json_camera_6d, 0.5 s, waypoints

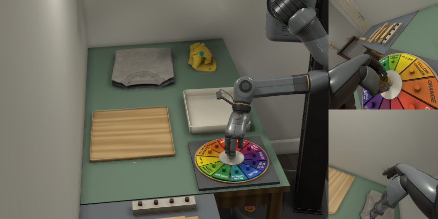R -69 -456 2084, 3 85 52, -98 -7 17, 96, tips 17 -13 122, 29 106 123, 6 107 125, -18 107 121. L 235 139 1913, 2 85 52, 28 -51 81, 19, tips 18 -27 124, 25 -63 125, 6 -62 124, -14 -42 57. Base. Camera 1189, -3 -85 -52
{"right": {"position": [-0.069, -0.456, 2.084], "rotation": [-0.183, 0.520, -0.834, -0.983, -0.068, 0.173], "gripper": 0.096, "thumb": [0.017, -0.013, 0.122], "index": [0.029, 0.106, 0.123], "middle": [0.006, 0.107, 0.125], "ring": [-0.018, 0.107, 0.121]}, "left": {"position": [0.235, 0.139, 1.913], "rotation": [-0.959, -0.133, 0.251, 0.283, -0.507, 0.814], "gripper": 0.019, "thumb": [0.018, -0.027, 0.124], "index": [0.025, -0.063, 0.125], "middle": [0.006, -0.062, 0.124], "ring": [-0.014, -0.042, 0.057]}, "base": [0.000, 0.000, 0.000]}

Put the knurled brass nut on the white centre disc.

{"right": {"position": [-0.069, -0.456, 2.084], "rotation": [-0.183, 0.520, -0.834, -0.983, -0.068, 0.173], "gripper": 0.096, "thumb": [0.017, -0.013, 0.122], "index": [0.029, 0.106, 0.124], "middle": [0.006, 0.107, 0.125], "ring": [-0.018, 0.107, 0.121]}, "left": {"position": [0.235, 0.140, 1.913], "rotation": [-0.958, -0.122, 0.258, 0.284, -0.512, 0.811], "gripper": 0.033, "thumb": [0.017, -0.019, 0.124], "index": [0.026, -0.073, 0.124], "middle": [0.006, -0.071, 0.125], "ring": [-0.014, -0.041, 0.061]}, "base": [0.001, 0.000, 0.000]}
